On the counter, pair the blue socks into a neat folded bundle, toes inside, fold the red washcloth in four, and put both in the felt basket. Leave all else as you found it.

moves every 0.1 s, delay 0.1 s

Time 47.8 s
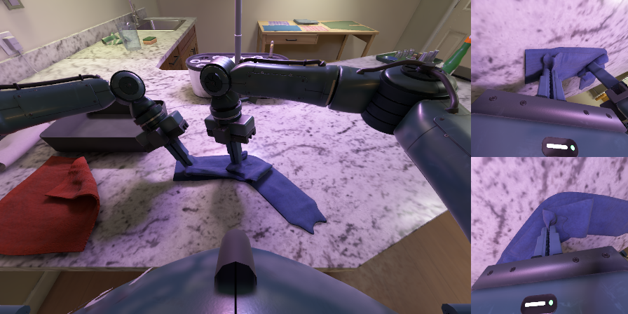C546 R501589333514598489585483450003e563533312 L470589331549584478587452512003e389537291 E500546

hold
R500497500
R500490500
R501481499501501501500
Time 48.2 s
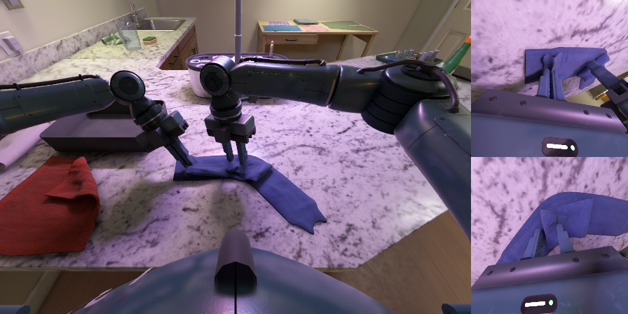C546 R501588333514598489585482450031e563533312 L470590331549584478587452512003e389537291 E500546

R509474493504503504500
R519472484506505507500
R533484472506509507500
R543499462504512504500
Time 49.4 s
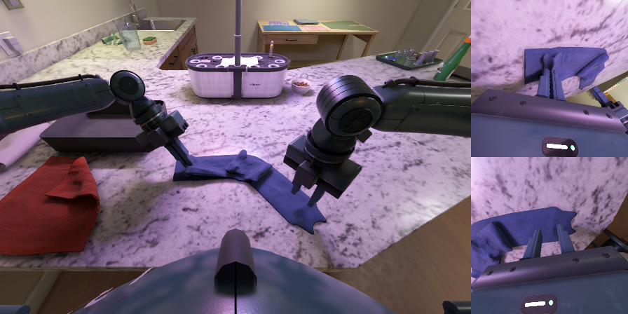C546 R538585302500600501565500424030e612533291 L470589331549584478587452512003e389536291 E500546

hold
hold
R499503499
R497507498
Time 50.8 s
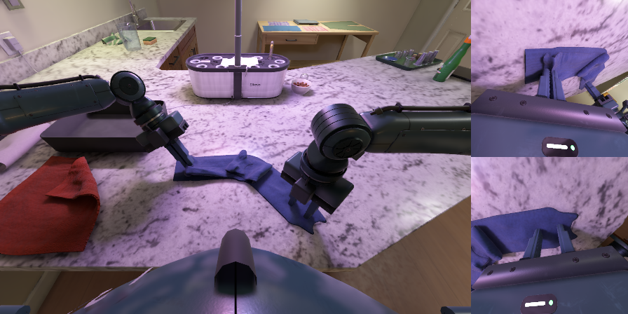C546 R537593300500600501565501424030e611537292 L470590331549584478587452512003e389537291 E500546

hold
R500504499499500499490
R500505499499500499490
R501504499499500500490
R502504499499500500490
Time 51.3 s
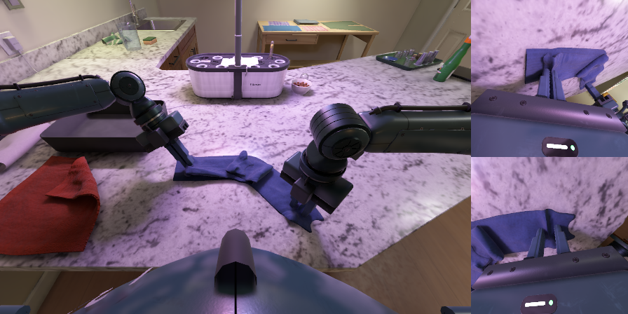C546 R536593300500600501565500424017e611537292 L471590331549584478587452512003e389537291 E500546

R501503499499500500493
R501503500499500499495
R501502500
hold
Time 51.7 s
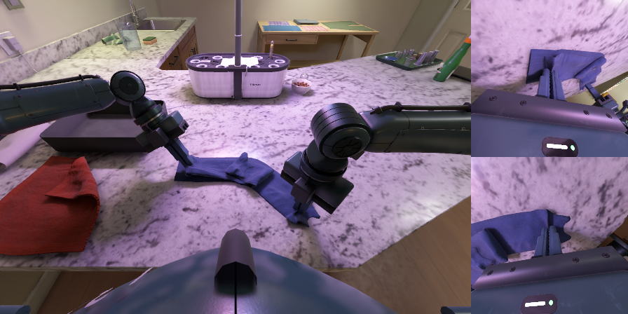C546 R537593300500600500565500424003e611537292 L471590331549584478587452512003e389537291 E500546

R501501500500500500495
hold
hold
hold
R497494502499500499500
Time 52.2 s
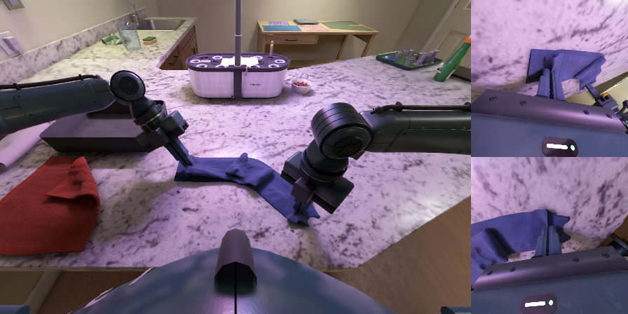C546 R537593300500600500565500424002e611537291 L470589331549584478587452512003e389537291 E500546

R493486506499499498500
R487476513498497497500
R481470519497496497500
R475471524497495497500
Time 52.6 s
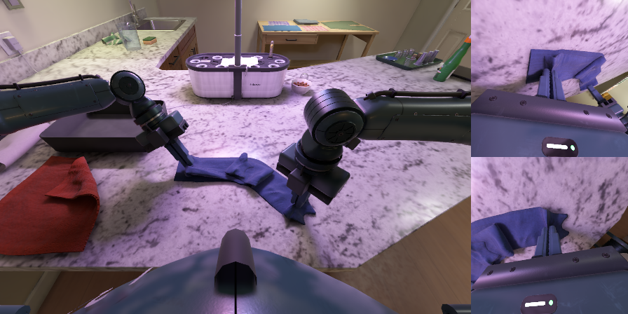C546 R534587303502600498566497425002e607534295 L470589331549584478587452512003e389537291 E500546

R471475527497495497500
R468482530497495497500
R467490531497496497500
R467499532497495497500
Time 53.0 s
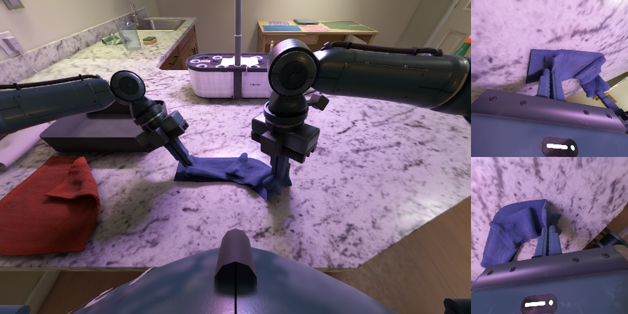C546 R522576314507600493571490430002e591528304 L470589331549584478587452512003e389536291 E500546

R468507532498495497500
R470517529498495498500
R473523526498495498500e463508508
R481523519498495499500
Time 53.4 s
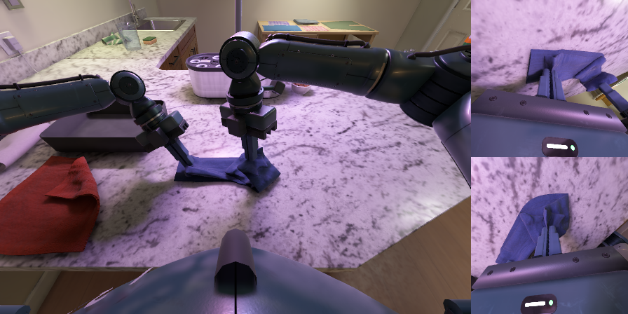C546 R508578327512599489575484436002e573529310 L471590331549584478587452512003e389537291 E500546

R488517512
R495510506
R499504502501499500500
hold
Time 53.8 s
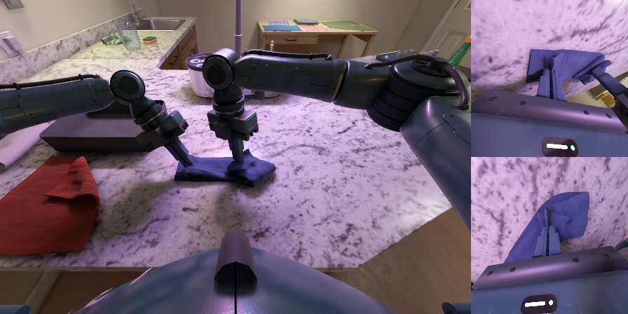C546 R502585332513598488578482440002e565532312 L470589331549584478587452512003e389536291 E500546

hold
hold
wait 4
R500500500499500500528
R500499500
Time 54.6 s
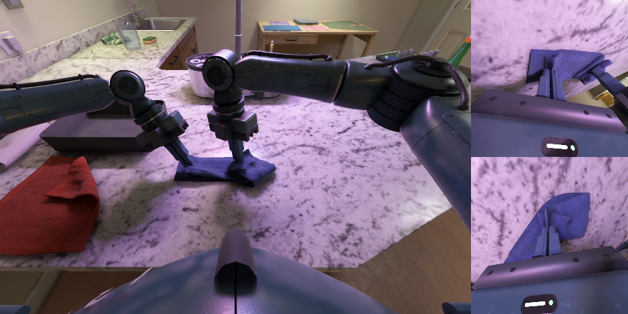C546 R502586333513598489578483440002e565532312 L470589331549584478587452512003e389536291 E500546

R500498500500500500500
R500497500
R500491500
R501482500500500501500
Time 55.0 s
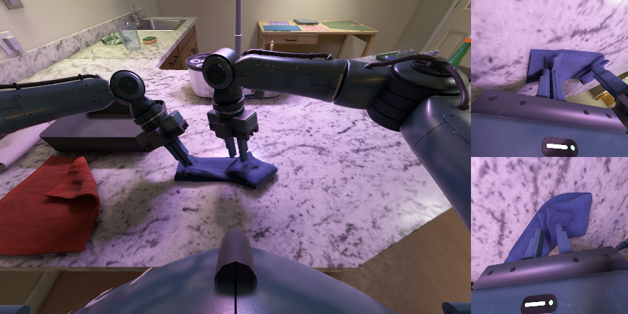C546 R502585333513598488578482440030e565532312 L470589331549584478587452512003e389536291 E500546

R506472497503500504500 L502497499502500501500
R515468494507501507500 L504494499504500503500
R530476488506503508500 L507490499509501507500
R541488482504504507500 L510487499512501510500
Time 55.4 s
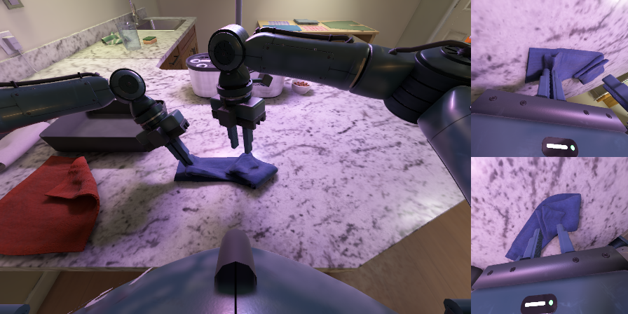C546 R505574331508599493579490439030e572527310 L471588331548586480588453510003e390535291 E500546

R546495479502504506500e558500479 L512485500513501511500
R547497478502504505500 L513484499511502512500
R547497479501505505500 L514485499508503513500
R547498479501505505500 L516486498504503514500
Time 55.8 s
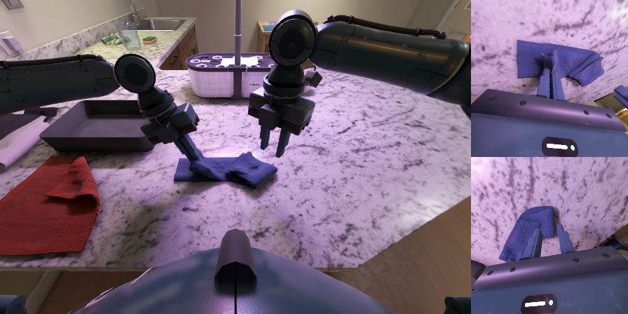C546 R524571323498600499575500434030e595527302 L476582330533594495594467502003e394527294 E500546

R547498479501504505500 L518487498502503514500
R547498479502504504500 L519487498502503514500
R547497479502504504500 L521489499502503515500
R546497479502504505500 L524491498502504517500
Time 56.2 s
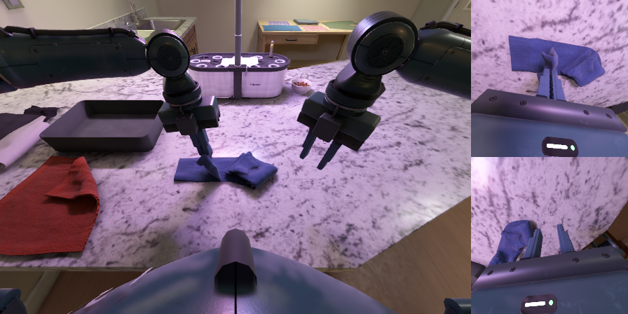C546 R544570314491600502570508430030e617530285 L484576330513599499599486496003e407519301 E500546

R546497480501504505500 L528494498502504519500
R546497480501504505500 L531496498501505520500
R542497482502504504500 L536501497501506524500
R534498485502503503500 L540507497501506527500e591497501
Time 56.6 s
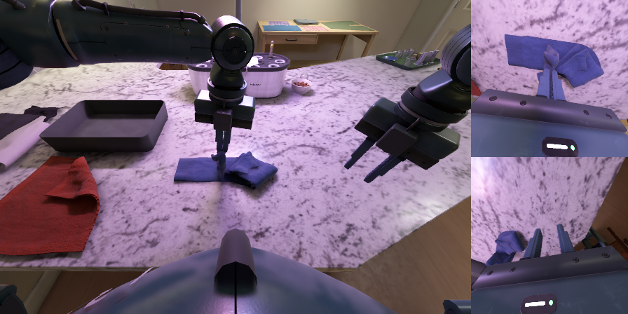C546 R564568306484599506565515426030e631534260 L495573329487599501599513490003e431512307 E500546

R520499492 L540516497501507527500e591509494
R507500497 L536522497500507523500e581521489
R500500500499500500500 L526522497499506515500e556522489
L517517498499504507500
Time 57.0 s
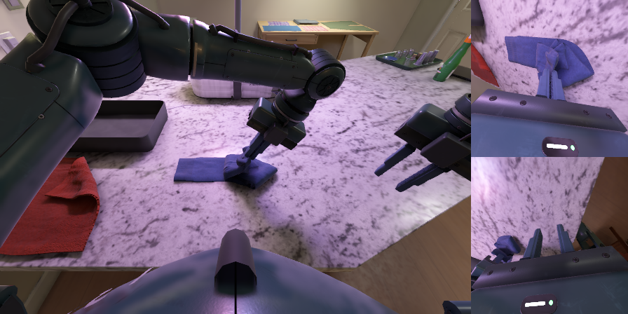C546 R573568302482598509563519425030e634536247 L511579327451587504585549481003e467516306 E500546

L508510499
hold
L500501501500500500500
L500500500
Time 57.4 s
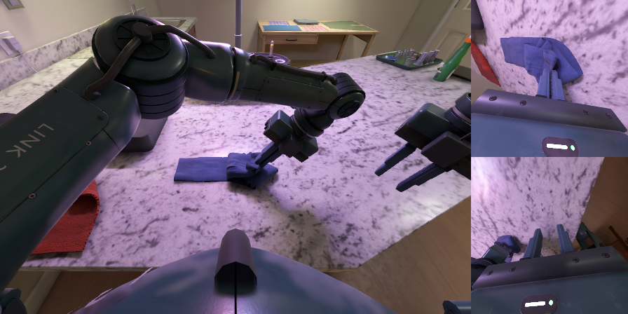C546 R573568301481598508563518424030e634536247 L516584327446584505581554478003e476520303 E500546

hold
hold
L500499500500500500527
hold
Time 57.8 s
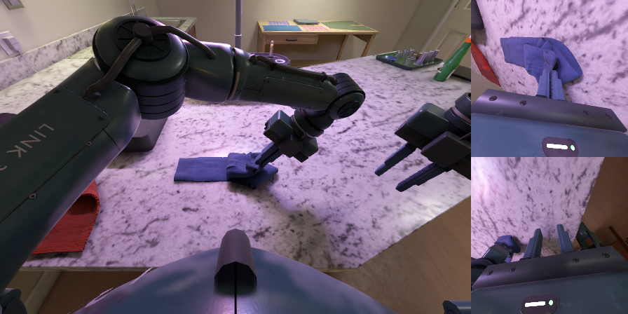C546 R573568302481598508563518424030e634536247 L516584327445584505581554478003e476520303 E500546

L500499501
L500497501
L502491500
L504484499499500498500
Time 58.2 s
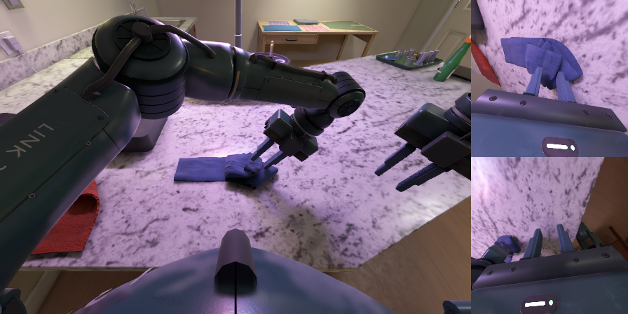C546 R573568302481598508563518424030e634536247 L516583327445584505581554478030e476520303 E500546

L505479499498500486500
L500479500498500475500
L479488502500496475500e432483514
L458500503501492481500e423490510
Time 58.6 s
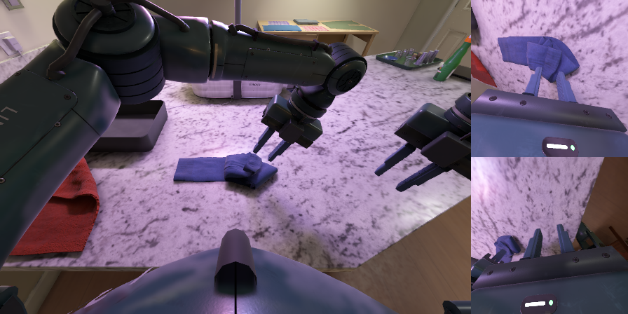C546 R573568302481598508563518424030e634536247 L517575327462592503590538477030e466514306 E500546

L446507504501490486500e422498505
L443508504500490489500e425502498
L442508504500490491500
L442509504500490491500
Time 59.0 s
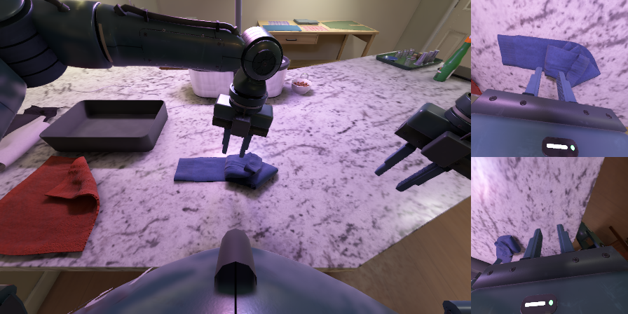C546 R573568302481598508563518424030e635536247 L497577328484599502598516490030e434512308 E500546

L444514504499491491500
L450518504499492493500
L464517503499494495500e463511483
L478512502500497497500
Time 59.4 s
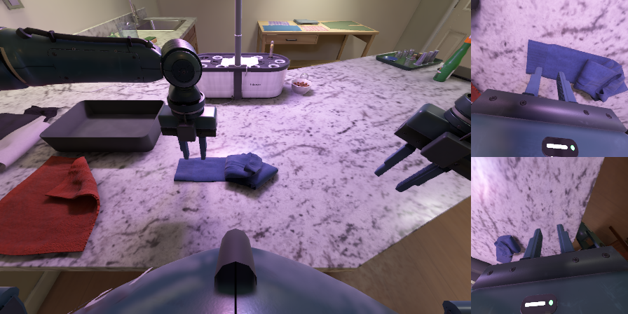C546 R573568302481598508563518424030e635536247 L473582330497600500600503503030e407518301 E500546

L489505501
hold
L500500500
hold
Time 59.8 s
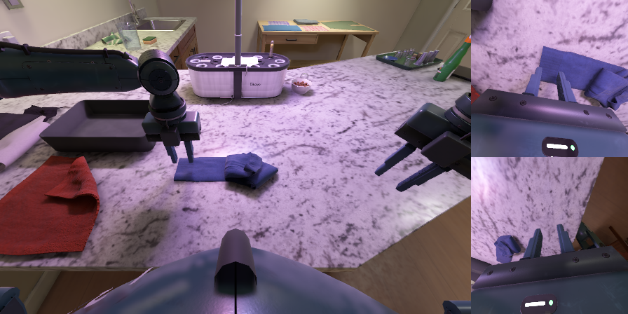C546 R573568302481598508563518424030e635536247 L467585331500600500600500505030e401520298 E500546

L500501500
L501504500500502500500
L503509500500504500500
L504514499500506500500
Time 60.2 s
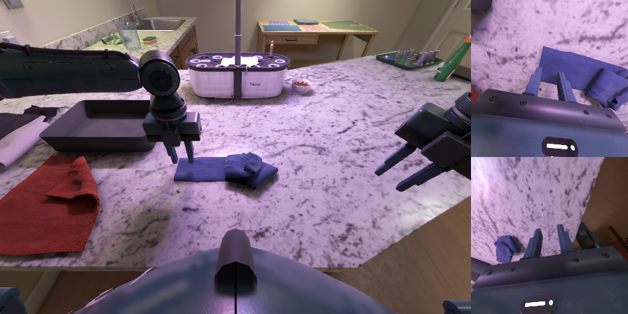C546 R573568302481598508563518424030e634536247 L467586331499600500600501504030e401520298 E500546

L505518499500507500500
L503517499500505500500
L501513500
L500509500
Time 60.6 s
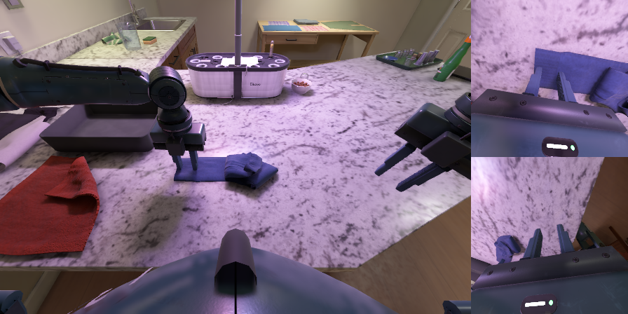C546 R573568301481598508563518424030e634536247 L469593330499600500600501496030e402523300 E500546

hold
hold
L500505500499500500500
L500504500
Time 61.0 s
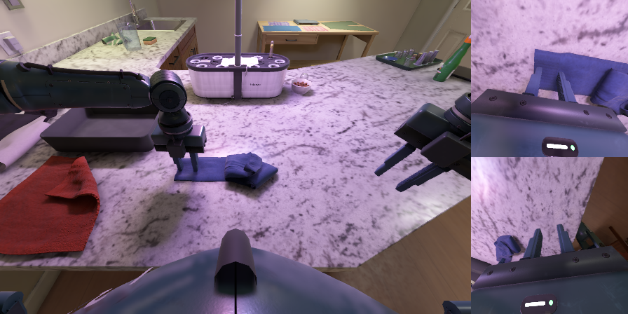C546 R573568302481598508563518424030e634536247 L469593331500600500600500496030e402524300 E500546

hold
hold
L500505500500500500490
L500505500500500500490
L499505499500500500490
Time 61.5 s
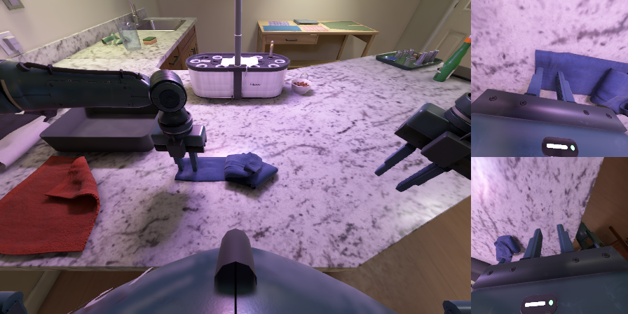C546 R573568302481598508563518424030e634536247 L469593331500600500600500496022e402524300 E500546

L499504499499500500490
L499504499499500501492
L499503500500500501495
hold
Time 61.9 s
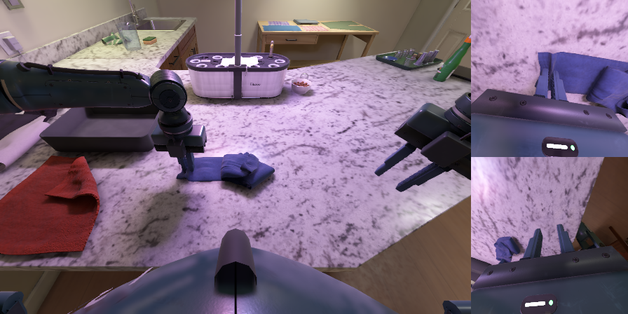C546 R573568302481598508563518424030e634536247 L469593330500600500600500495005e402524300 E500546

L499502500
hold
L499501500
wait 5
L503494500499499502500
L508486500499499505500
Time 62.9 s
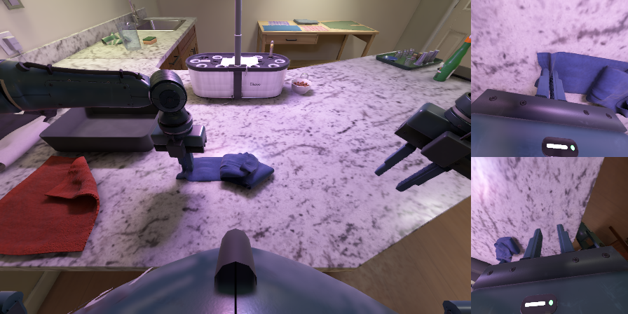C546 R573568302481598508563518424030e634536247 L469593330499600500600501495005e402524300 E500546

L516474500500499509500
L523466500500498512500
L531465500501498514500
L537470500501499514500e558477512
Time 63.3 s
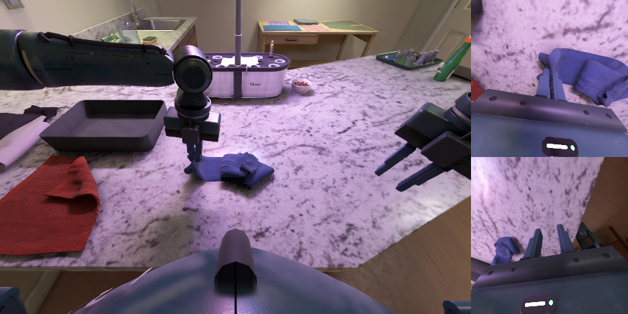C546 R573568302481598508563518424030e634536247 L477582330485599499599515498005e413518304 E500546

L541478500500499514500e564482509
L543486500500498514500e568490506
L544495500501498515500e571499502
L545502500501499515500e573508498
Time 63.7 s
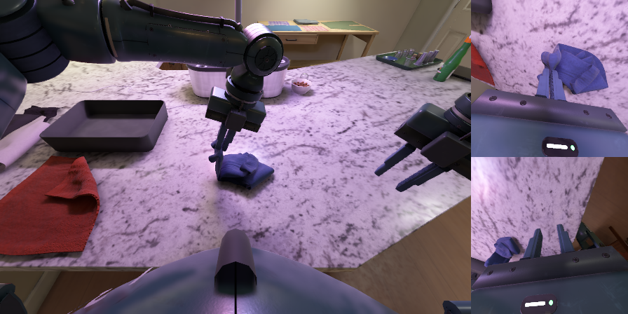C546 R573568302482598508563518424030e634536247 L495573330465594499594535500005e439510308 E500546

L543512500501499514500e570517494
L539519500501499512500e564522490
L529520500502499508500
R500500500 L518515500
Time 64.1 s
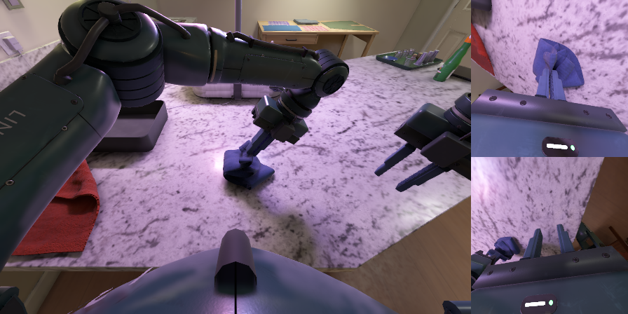C546 R573568302481598508563518424030e634536247 L512579330447585499585553502005e469517305 E500546

L507509500501500501500
hold
hold
hold
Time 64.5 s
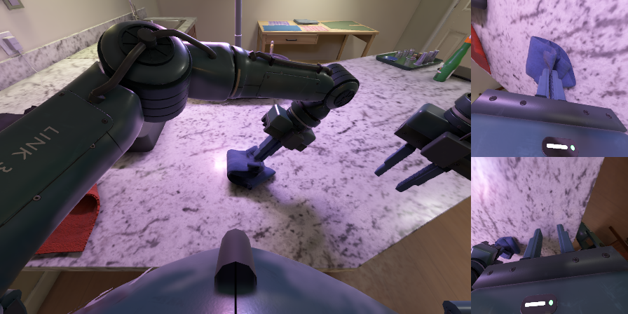C546 R573568302481598508563518424030e634536247 L515582330446584500584554503005e476521303 E500546

hold
R500499500500500500503 L501499501500500500527
hold
R500499500 L500499500
R500499500 L500498499
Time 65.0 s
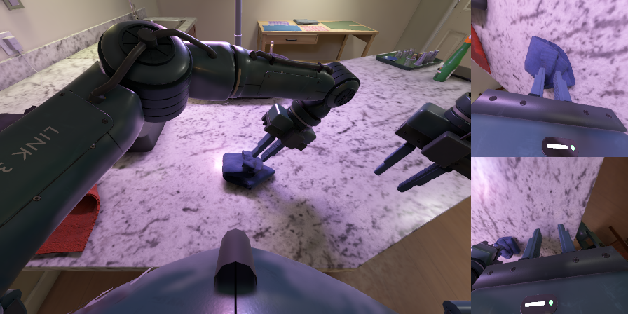C546 R573568301481598508563518424033e634536247 L515582330446584500584554503023e476521303 E500546

L502491500
R500501500 L504484500500500498500
R499502500 L505477499500500488500
R496501500500501500500 L504472498500499478500
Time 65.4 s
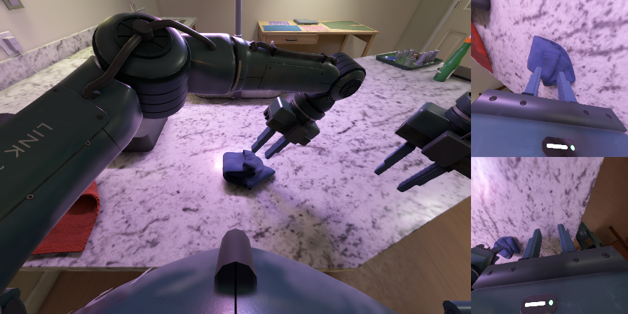C546 R573568302481598508563518424033e634536247 L516577330448585500585552503032e476519303 E500546

R487499500499505499500 L493474494503490477500
R479499500498510498500 L481482489506480483500e445479506
R471499501497514497500 L470491485508472489500e445480501
R466498501496516497500e486489542 L464496482508468492500e446482497
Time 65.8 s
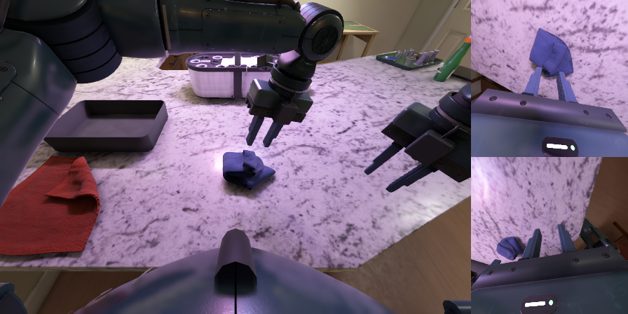C546 R567567302484598508555516418033e633535252 L512568327475597499594525523032e457510306 E500546

R463499501496517497500 L460499481507466494500
R463499500496517497500 L458500480506465494500
R462500500496517496500 L458500480505465494500
R462500501497517496500 L458500480504466494500
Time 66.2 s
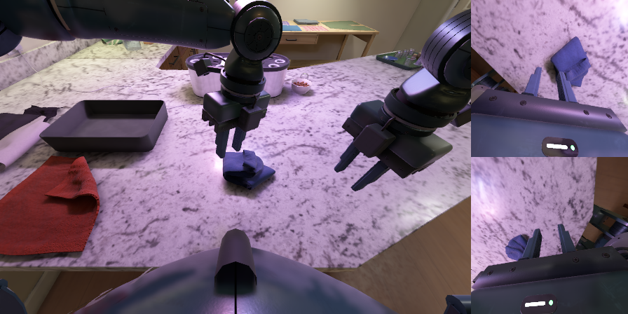C546 R551567302490599505534508406033e626530271 L495567319485599500573511567032e433503304 E500546

R462501501498517496500 L459501480504466494500e450493478
R465501500498516497500 L462503481504467495500e453495476
R472502500498512498500 L470503485502475496500e463499480
R478503500498508498500e478478514 L478503489500483497500
